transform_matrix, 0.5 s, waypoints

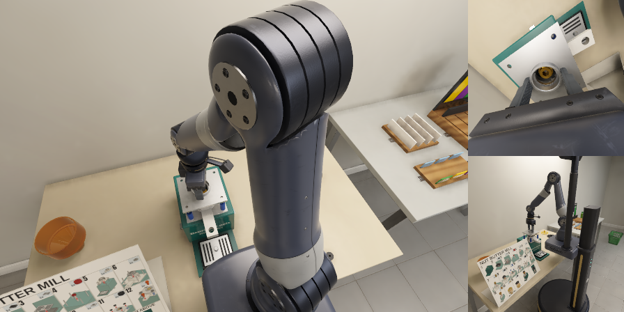R 371 125 248, 1 1 -100, -97 25 -1, 57. Base. Head -17 53. Camera 12 132 850, 58 -18 -79, -30 -96 0
matrix: -0.252 -0.968 0.009 0.371 -0.968 0.252 0.013 0.125 -0.015 -0.005 -1.000 0.248; gripper: 0.057
base: 0.000 0.000 0.000
head: -0.301 0.919

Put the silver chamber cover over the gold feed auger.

matrix: -0.256 -0.967 -0.001 0.371 -0.967 0.256 0.000 0.125 0.000 0.001 -1.000 0.231; gripper: 0.049
